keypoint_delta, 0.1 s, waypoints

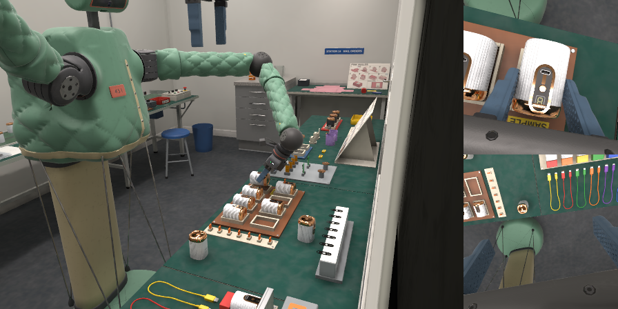R -44 9 719, 0 100 0, -33 0 -94, 110. L 107 554 1299, -52 82 24, 41 0 91, 48. Camera 624, -1 33 94, 100 3 0

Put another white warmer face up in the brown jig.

R500500501501500499501500499 L499505500497500488507500513
